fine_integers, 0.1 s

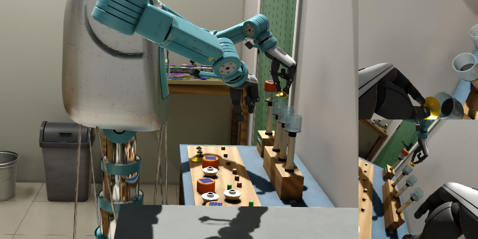R 346 -289 1063, 16 21 -97, 59 77 26, 21, tips 15 22 124, 15 72 126, 6 43 74. L 526 122 1049, 1 0 -100, -93 38 -1, 0, tips 15 -37 124, 16 -58 125, 7 -45 62. Base. Camera 133 -1652 1404, 3 97 -26, 100 -2 3
34579,-28851,106291,9778,28741,3807,2073,1541,2163,12415,1520,7163,12555,619,4309,7437,52573,12184,104944,-17488,25997,-62,0,1530,-3685,12436,1583,-5790,12522,670,-4496,6240,0,0,0

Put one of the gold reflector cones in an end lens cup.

34578,-28856,106292,9778,28742,3810,2049,1552,2124,12409,1566,7165,12551,611,4323,7463,52474,12098,104944,-17460,25957,51,0,1634,-4711,12112,1800,-4885,12189,667,-4495,6225,-1,-1,0
